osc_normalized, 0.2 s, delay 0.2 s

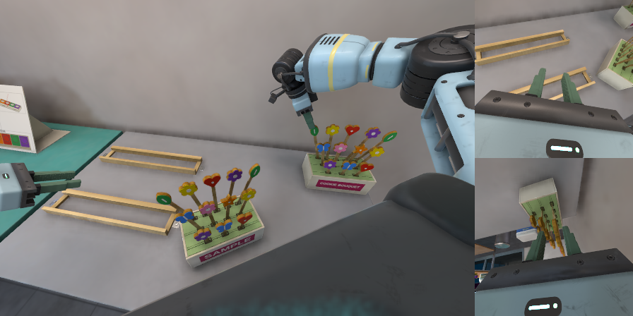R 496 -460 250, -23 -49 -84, 87 -49 5, 34. L 531 276 217, 43 -69 -59, -87 -48 -8, 32. Base. Head -21 43. Camera 97 -30 575, 68 -26 -69, -36 -93 0

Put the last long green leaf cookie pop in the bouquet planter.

[-0.062, 0.219, 0.082, -0.076, -0.167, 0.002, 0.37, 0.000, 0.000, 0.000, 0.000, 0.000, 0.000, 0.41, 0.000, 0.000, 0.000, 0.000, 0.000]
